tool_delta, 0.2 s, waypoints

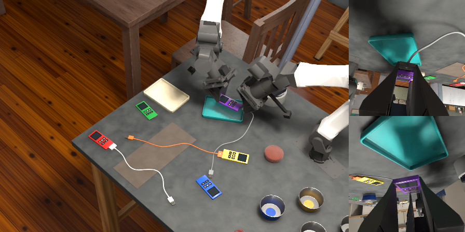R 188 1306 1234, 51 78 -36, 57 1 82, 39. L 285 1306 1175, -48 81 32, -57 -1 -82, 25. Camera 1392, 1 75 66, 100 -2 0

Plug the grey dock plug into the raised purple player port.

R500500500500500500490 L498500500500500500490
